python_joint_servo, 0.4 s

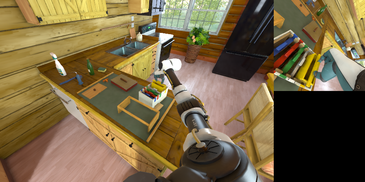R joints 38 48 65 45 -70 -34, 531 -625 1012, 3 -25 -97, 99 16 -1, 20, tips 15 22 124, 14 69 125, 7 45 63, -10 43 56, -22 41 51. Torso joints 406. Base. Head -36 40. Camera 65 -57 1518, 61 -45 -65, -59 -81 0
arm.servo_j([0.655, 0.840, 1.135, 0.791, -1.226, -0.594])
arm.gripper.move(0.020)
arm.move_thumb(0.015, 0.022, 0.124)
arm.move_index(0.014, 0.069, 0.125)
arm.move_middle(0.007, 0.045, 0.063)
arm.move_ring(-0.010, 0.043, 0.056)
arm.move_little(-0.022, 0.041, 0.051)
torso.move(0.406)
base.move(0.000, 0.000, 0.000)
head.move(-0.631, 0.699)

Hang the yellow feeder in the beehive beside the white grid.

arm.servo_j([0.662, 0.815, 1.097, 0.761, -1.212, -0.617])
arm.gripper.move(0.005)
arm.move_thumb(0.016, 0.035, 0.121)
arm.move_index(0.016, 0.057, 0.122)
arm.move_little(-0.021, 0.041, 0.051)
head.move(-0.630, 0.699)
